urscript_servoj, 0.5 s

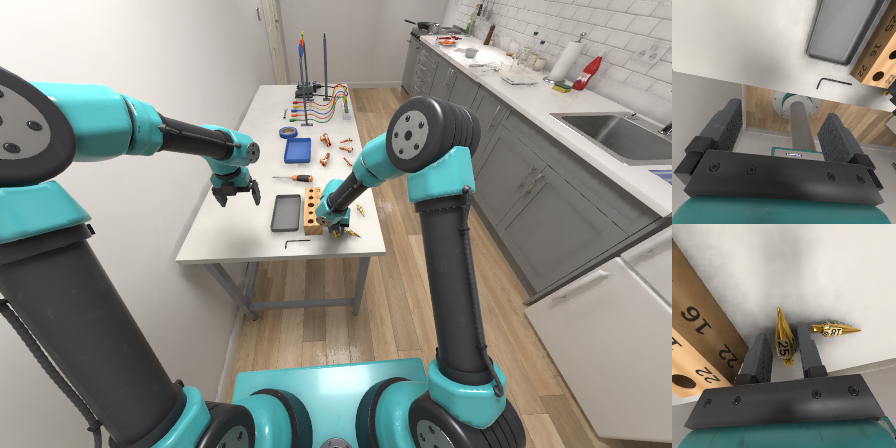R joints -20 49 114 -51 29 78, 599 -49 32, 10 -2 -99, -19 -98 0, 34. L joints -9 26 107 -25 53 25, 585 255 217, 0 0 -100, 0 -100 0, 94. Camera 47 -6 698, 65 -5 -76, -7 -100 0
servoj([-0.3527, 0.8500, 1.9885, -0.8860, 0.5046, 1.3565]) # right
rq_move(164) # right
servoj([-0.1566, 0.4566, 1.8694, -0.4394, 0.9201, 0.4433]) # left
rq_move(0) # left

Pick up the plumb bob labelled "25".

servoj([-0.3388, 0.8738, 1.9907, -0.9342, 0.4840, 1.3957]) # right
